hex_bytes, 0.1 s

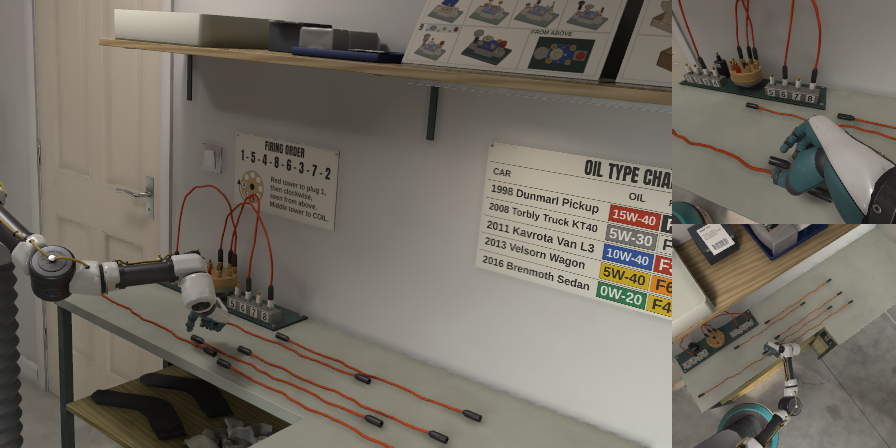R -306 742 1768, -45 81 38, 64 -1 77, 14, tips 15 26 124, 15 67 125, 7 43 74, -10 40 66, -21 39 59. Base. Camera 1595, 2 25 97, 100 -6 0

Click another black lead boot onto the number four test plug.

800800800800800800DAF800800800800800800800800800800800800800800800800800800
